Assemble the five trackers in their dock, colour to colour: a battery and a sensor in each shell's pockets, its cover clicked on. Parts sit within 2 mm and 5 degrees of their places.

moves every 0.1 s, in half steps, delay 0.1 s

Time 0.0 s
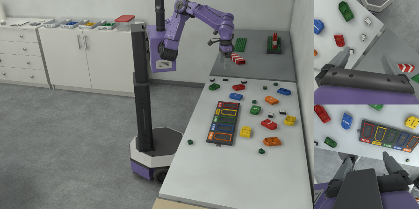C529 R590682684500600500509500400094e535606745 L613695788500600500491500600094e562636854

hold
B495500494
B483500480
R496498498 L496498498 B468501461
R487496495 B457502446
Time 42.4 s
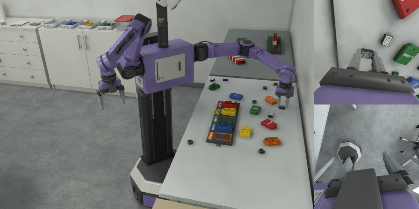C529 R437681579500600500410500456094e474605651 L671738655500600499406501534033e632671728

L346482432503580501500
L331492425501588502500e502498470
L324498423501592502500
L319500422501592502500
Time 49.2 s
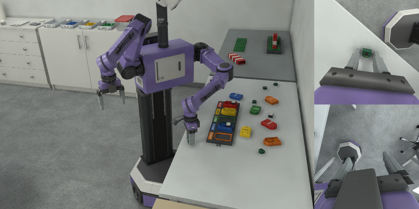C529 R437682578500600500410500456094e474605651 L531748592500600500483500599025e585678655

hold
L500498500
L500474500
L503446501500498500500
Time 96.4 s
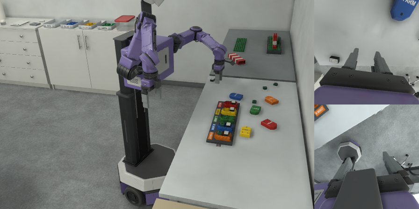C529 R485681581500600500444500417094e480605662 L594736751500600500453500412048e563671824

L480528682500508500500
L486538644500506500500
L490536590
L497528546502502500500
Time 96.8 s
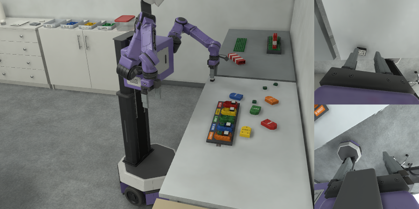C529 R484681581500600500444500417094e480605662 L591741780500600499449499414048e537657836

L499516516
hold
hold
hold
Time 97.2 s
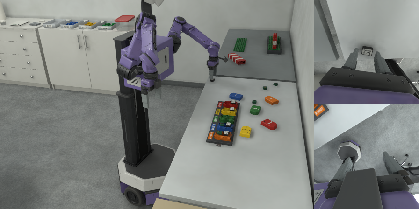C529 R485681581500600500444500417094e480605662 L591744784500600500448500415048e534656836

L500518500
L498536500
L498536500
L500524500500500500460
L500508500500500500460
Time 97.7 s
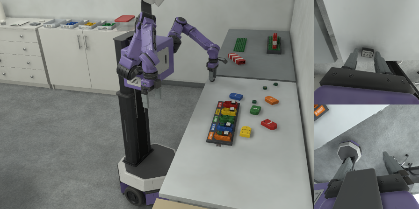C529 R485681581500600500444500417094e480605662 L591748784500600500448500414048e536657836

L500502500500500500460
L500500500500500500490
L500496500500500500490
L500470498500502500490
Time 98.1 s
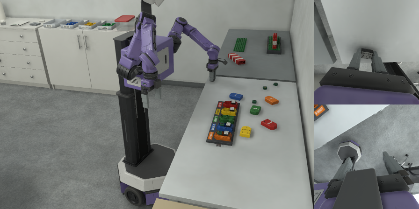C529 R485681581500600500444500417094e480605662 L591749784500600500448500414033e536657836

L501442494500504500500e481486502
L501426476500514500500e490486500
L504428448500530500500e515496497
L510444396500558500500e568522485
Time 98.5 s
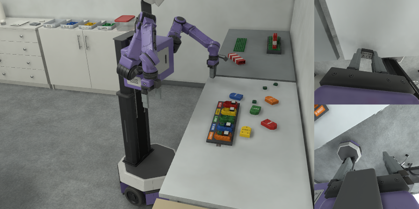C529 R485681581500600500444500417094e480605662 L591740782500600500444500417033e534656836

L516460348500586500500e621550465
L517480312500608500500
L515492293500618502500
L512498284498622500500
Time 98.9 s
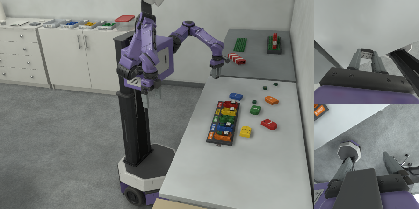C529 R485681581500600500444500417094e480606663 L594734757500600501411500454033e551662831

L509498280498624500500
L505498279498624500500
L503498278498624500500
L501498278498624498500
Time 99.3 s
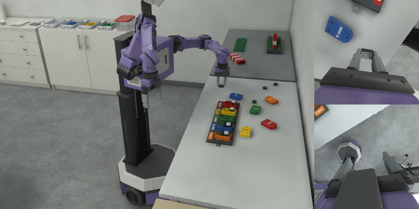C529 R485681581500600500444500417094e480606663 L595733721499600501403499524033e578683807

L499498280498626498500e556504291
L497500281498626498500e530490288
L494500283498626500500e504480287
L492500282498626500500
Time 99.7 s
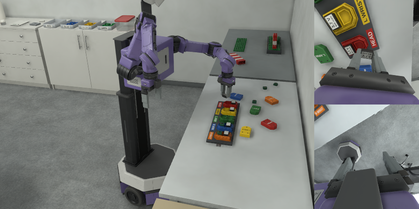C529 R485681581500600500444500417094e480606663 L595733684499600501443498582033e589685771

L489500286496622497500
L489502308496610497500
L490506337496594497500
L495514389496564497500
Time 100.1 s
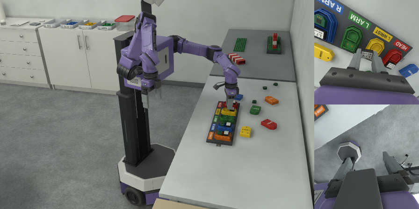C529 R485681581500600500444500417094e480605663 L593734649499600502508498600033e583679735

L498522436496538497500
L505524474
L505522493
hold
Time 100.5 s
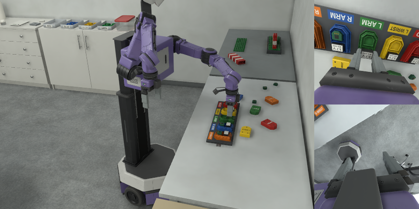C529 R485681581500600500444500417094e480605662 L592737638500600501531499595033e573678719

hold
hold
hold
hold
hold
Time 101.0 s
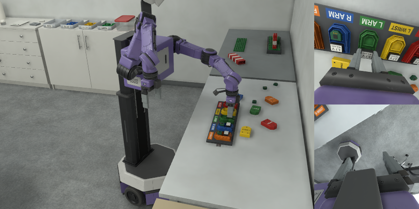C529 R485681581500600500444500417094e480605662 L592738638500600500531500595033e573679719

hold
L502508500
L504516501
L502524502
L500526502
L500526500
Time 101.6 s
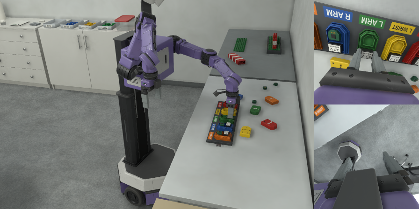C529 R485681581500600500444500417094e480605662 L593740638500600500531500595033e572680719

L500526500
L500528500
L500524500
L500510500
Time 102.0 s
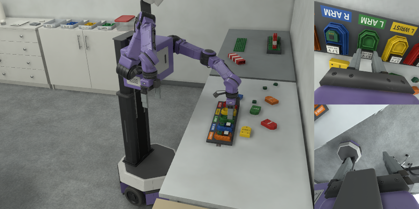C529 R484681582500600500444500417094e480605662 L593741638501600500531500595033e572680718

L500494500
L500492500
hold
hold
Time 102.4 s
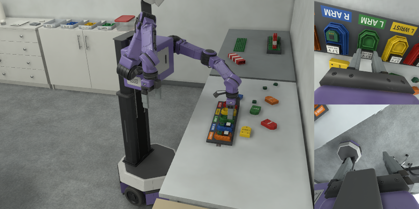C529 R485682581500600500444500417094e480605662 L593741638500600500531500595033e572680719

hold
hold
hold
L502504500
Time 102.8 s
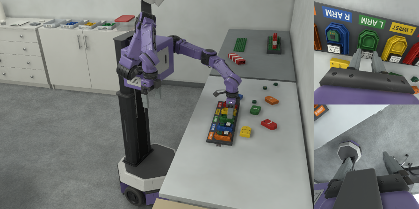C529 R485681581500600500444500417094e480605662 L593740638500600500531500595033e572680719

L500506500
L500508500
L500506500500500500510
hold
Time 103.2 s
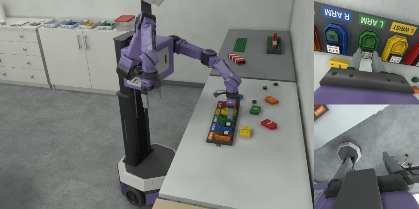C529 R485681581500600500444500417094e480605662 L593741638500600500531500595033e572680719

hold
L500500500
L500498500
L500484500
L504468503500498500500
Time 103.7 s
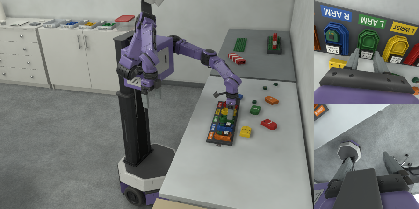C529 R485681581500600500444500417094e480605662 L593741638500600500531500595043e572680719

L515462515500488500500e515490515
L530468534500474502497
L560480569500448502500
L588492599500424500500
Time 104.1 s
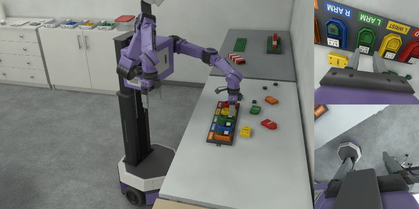C529 R484681581500600500444500417094e480605662 L596736641500600500522500597040e574679721

L610498624500404500500
L620500634500394500500
L623500639500390500500
L625502641500390500500e531516600
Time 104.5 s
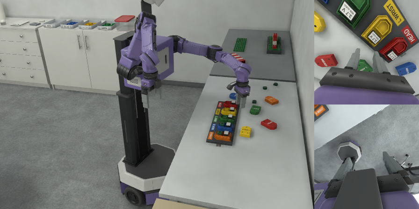C529 R485681581500600500444500417094e480605662 L617735664500600500461500592040e586680742

L623508639500390500500
L620518634502394500500
L604530614502410500500
L580540591502430500500
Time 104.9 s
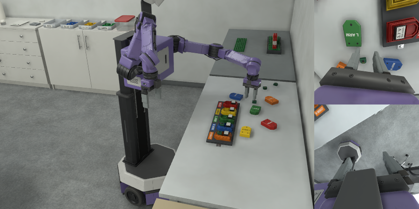C529 R485681581500600500444500417094e480605662 L635737684500600500418500557040e589682753

L548536556500456500500
L523528527
L508516510
L504506503500498498500
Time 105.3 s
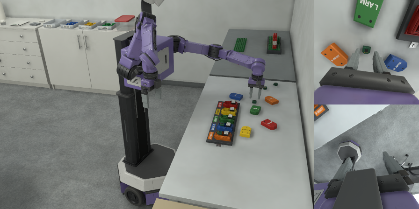C529 R485681581500600500444500417094e480605662 L643743694500600500406500535040e589684758

L500502500
hold
hold
L500520500
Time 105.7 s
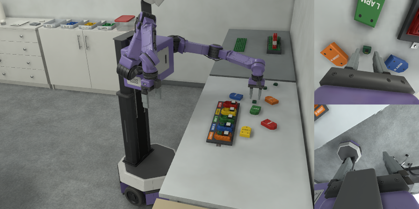C529 R485681581500600500444500417094e480605662 L643743694500600500406500534040e589685758

L500536498
L498538498
L500522498500500500460
hold
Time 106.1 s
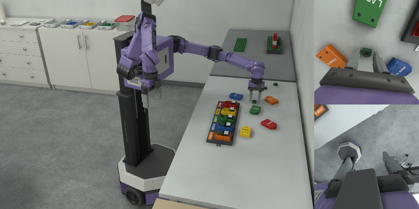C529 R485681581500600500444500417094e480605662 L643748693500600500406500534038e588687757

L500502500
hold
L500498500
L500472500
L496444497500498500500
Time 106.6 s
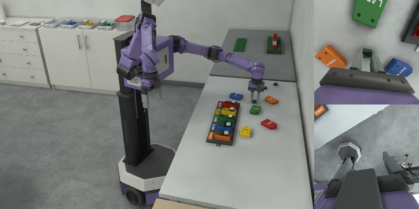C529 R485681581500600500444500417094e480605662 L643748693500600500406500534025e588687757

L484426487500488500500
L465428471500474500500e504480499
L432442440500448500500
L401460411500424502500
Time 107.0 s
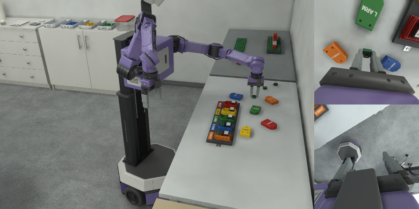C529 R485681581500600500444500417094e480605662 L640737691500600500403500526025e589683758

L377478390500406502500
L365490379500396500500
L361496377500392500500e473532421
L360498374500390500500
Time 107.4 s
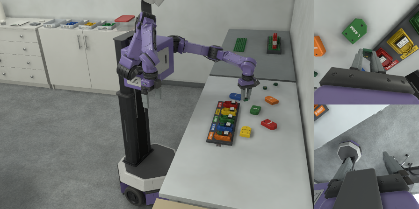C529 R485681581500600500444500417094e480605662 L620733672500600500404500473025e588684751

L360500374500388500500
L361500377500392500500
L375504390500402500500
L394506408498418500500
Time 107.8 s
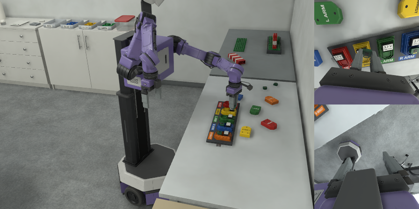C529 R485681581500600500444500417094e480605662 L597733651500600501439501421025e581689735

L429514437498442500500
L458522465498466500500
L484524487
L495520495
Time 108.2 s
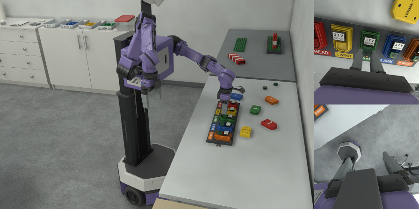C529 R485681581500600500444500417094e480605662 L585736641500600500467500405025e573691723

hold
L500506500
hold
hold
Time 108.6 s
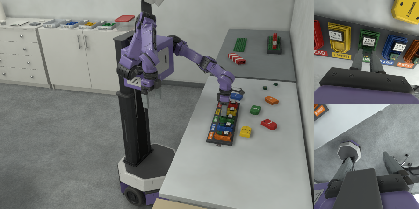C529 R485681581500600500444500417094e480605662 L584738641500600500468500405025e572693723

hold
L498504500
L498510500
L498516500
L498518500500498500500
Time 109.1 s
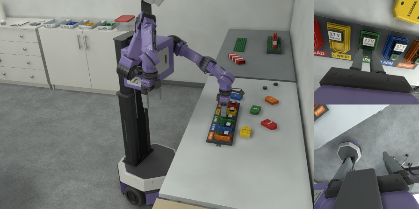C529 R485681581500600500444500417094e480605662 L584739641500600500468500405025e572693723

L498514500
L500510500500500500510
hold
hold
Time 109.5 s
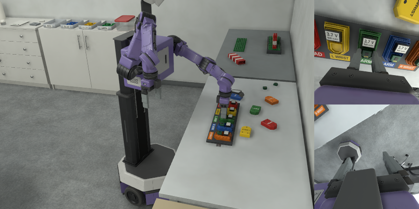C529 R485681581500600500444500417094e480605662 L584741641500600500469500405035e571695723

hold
L500494502e498506500
L500468502
L498442500
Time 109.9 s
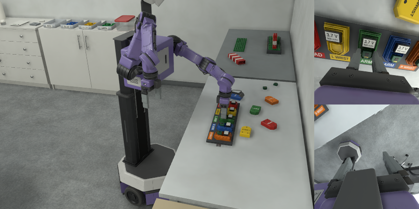C529 R485681581500600500444500417094e480605662 L584741641500600500468500405035e571695723

L500424500
L498428500
L500444500
L500460500
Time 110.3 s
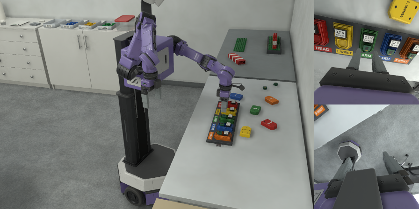C529 R485681581500600500444500417094e480605662 L584729641500600500468500405035e573690723

hold
hold
hold
hold
B501500499
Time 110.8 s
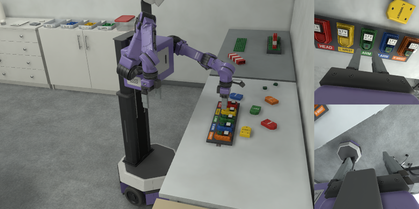C529 R485681581500600500444500417094e480605662 L584726641500600500469500405035e573687722

L500498500 B509500494
B523500485
B539499474
R508506491 B550499467
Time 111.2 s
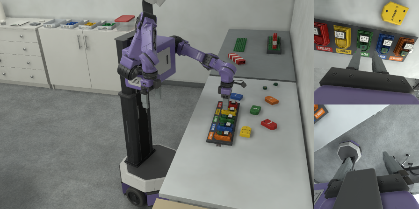C529 R485681578501600499442500418094e483605660 L586725635501600499466500406035e577687718

B554498464
L501502496 B552498466
R494498503 B545499471
R494496506 B532499481
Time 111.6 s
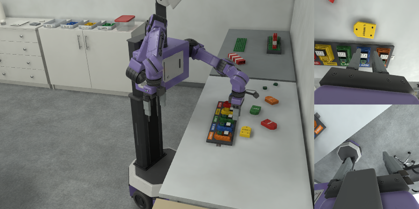C529 R489682562500600500434500425094e493605646 L595726608500600500456500410035e593687694

L498498506 B515500489
R498496506
L496494508
hold
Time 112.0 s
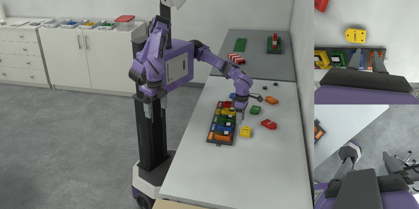C529 R488681559500600500432500427094e497605640 L596726602500600500454500411035e599687685

hold
hold
hold
hold
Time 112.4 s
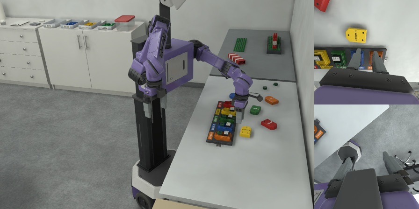C529 R489682559500600500432500427094e497605640 L597726602500600500454500411035e599687685

L506500512500504500500
L519504529500510500500
L549508570500524500500
L578510613500540500505
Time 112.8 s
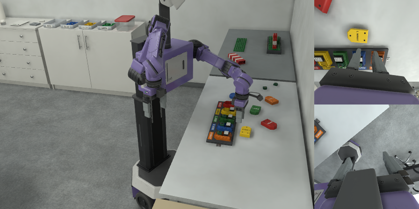C529 R489682559500600500432500427094e497605640 L599726606500600500449500414035e603688689

L604514656500554500500
L617518681500564500500e589514677
L625520693502568500500e573504693
L627522697502570502500e551494694
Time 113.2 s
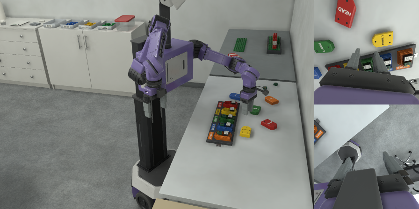C529 R489681559500600500432500427094e497605640 L615728630501600499427500432040e615690708

L629522697502570500500e529484691
L629522697502570500500e509474684
L629524697502570500500e491470672
L629524697502570500500e478462657
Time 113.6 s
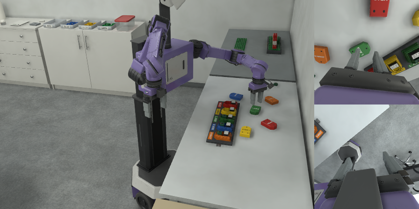C529 R489681559500600500432500427094e497605640 L637732662500600499406500466040e622689741

L629522697502568500500e469462637
L629522695502568500500
L629520695502570500500
L629520695500570500500
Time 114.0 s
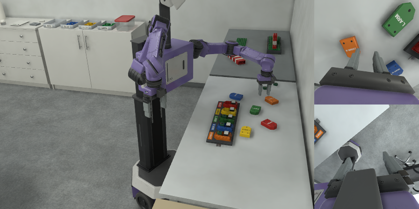C529 R489681559500600500432500427094e497605640 L658736695500600500400500506040e617683766

L629516695500570500500
L629514695500570498500
L625510691500568498500
L617508679500564498500e509508484
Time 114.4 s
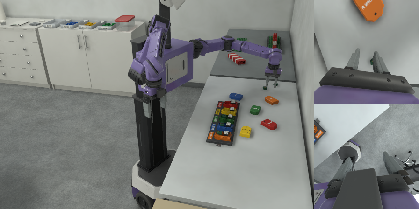C529 R489681559500600500432500427094e497605640 L680739728499600499411500545040e612677776

L595512644502552498500
L566518603502538498500
L538518555502522498500
L517514523
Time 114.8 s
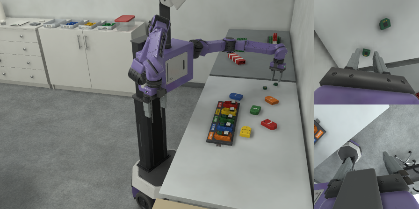C529 R489681559500600500432500427094e497605640 L696741752500600499427500568040e614679773

L506508504
hold
hold
hold
hold
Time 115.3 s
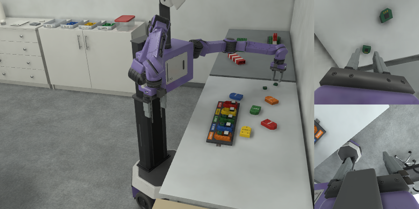C529 R489681559500600500432500427094e497605640 L697743753500600500429500570040e615680771

L500520496
L500538494
L500538496
L500524496500500500460
hold
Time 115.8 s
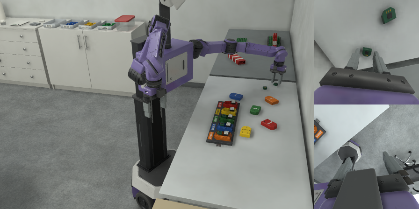C529 R489681559500600500432500427094e497605640 L697747753500600500429500570040e616681770

L498502500
hold
L500496500
L500472500
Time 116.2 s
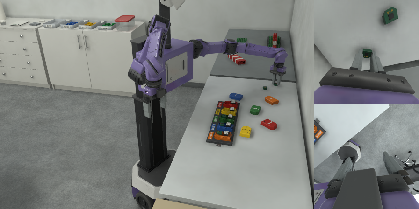C529 R489681559500600500432500427094e497605640 L697748753500600500429500570025e616681769

L496442498
L481426485500492500500
L461426467500480500500
L424442435500458500500
